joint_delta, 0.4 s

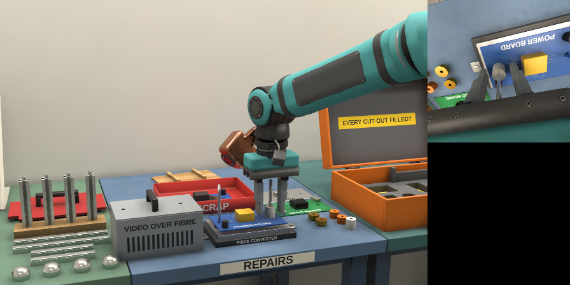R joints -6 -6 117 0 69 16, 569 56 53, 0 0 -100, 17 99 0, 40. Camera -357 670 454, 87 -45 -23, -46 -89 0

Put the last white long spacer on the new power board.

R500489463500548500500
